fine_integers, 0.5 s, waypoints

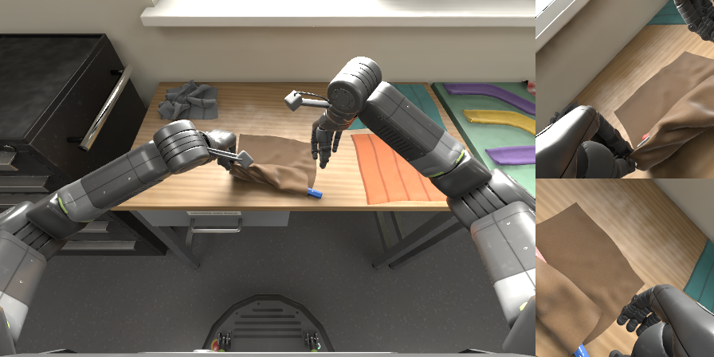R 478 -132 868, -40 -2 -92, 92 5 -40, 31, tips 14 24 124, 22 70 126, 4 70 126, -12 70 122, -27 71 109. L 474 98 852, 6 -2 -100, -97 25 -7, 0, tips 13 -41 125, 20 -52 126, 3 -48 126, -13 -47 122, -27 -49 109. Base. Head 0 52. Camera 101 0 1337, 56 0 -83, 0 -100 0
47788,-13240,86819,-19501,-20532,4272,3126,1386,2376,12382,2184,7010,12597,371,6993,12567,-1245,6981,12168,-2724,7149,10898,47387,9823,85154,-18948,24526,-814,0,1308,-4081,12497,1956,-5230,12608,282,-4829,12624,-1253,-4722,12185,-2718,-4896,10928,0,0,0,-1,9066

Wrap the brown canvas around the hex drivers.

48904,-14046,88210,-18289,-21546,4785,2947,1482,2462,12481,2078,6904,12496,371,6891,12566,-1291,6957,12163,-2725,7156,10895,45447,10065,85190,-19192,23715,-1613,0,1755,-6465,11488,1939,-3646,12001,425,-4060,12254,-1252,-4744,12183,-2750,-4925,10926,-5,-1,-1,-22,9062
